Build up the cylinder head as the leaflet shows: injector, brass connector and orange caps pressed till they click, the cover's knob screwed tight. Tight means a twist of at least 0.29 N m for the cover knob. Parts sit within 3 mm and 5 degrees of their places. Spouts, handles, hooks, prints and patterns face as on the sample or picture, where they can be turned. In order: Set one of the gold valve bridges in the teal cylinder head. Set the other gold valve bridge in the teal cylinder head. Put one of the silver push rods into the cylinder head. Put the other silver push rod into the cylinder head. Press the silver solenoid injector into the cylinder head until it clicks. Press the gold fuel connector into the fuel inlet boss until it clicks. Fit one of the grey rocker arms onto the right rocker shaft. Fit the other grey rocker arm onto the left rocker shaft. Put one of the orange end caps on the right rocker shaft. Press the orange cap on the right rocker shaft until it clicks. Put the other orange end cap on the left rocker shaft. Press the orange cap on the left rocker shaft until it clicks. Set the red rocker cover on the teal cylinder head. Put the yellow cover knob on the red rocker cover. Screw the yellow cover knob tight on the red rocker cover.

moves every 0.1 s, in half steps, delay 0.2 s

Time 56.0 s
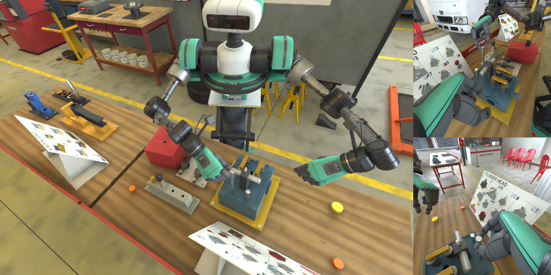C547 R509646346559579517527501404005t516533624i516560625m506545563r490543555l478542550e431640429 L569651349481584551594500535012t515472624i515434626m506457574r490460566l478461560e617633409

R500558500e495520513
R500560500
R499558502t500512496i501490497
R500546500498500499500
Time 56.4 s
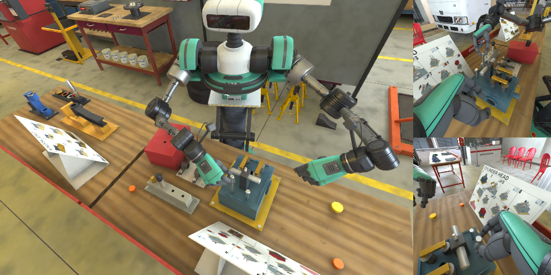C547 R509658346559579518527501404005t516533624i516560625m506545563r490543555l478542550e431645431 L569651349481584551594500535012t515472624i515434626m506457574r490460566l478461560e617633409

R500534500
R500522500
R499514502
R499506502
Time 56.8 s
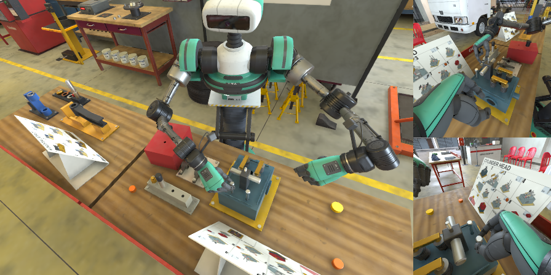C547 R509667346560579517527500404004t514533624i516560625m506545563r490543555l478542550e431648433 L569651349481584551594500535012t515472624i515434626m506457574r490460566l478461560e617633409

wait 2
Rt501506498i501494498
R500500500t499500500i500499500
Rt500499500i500501500
Rt500499500i500502500
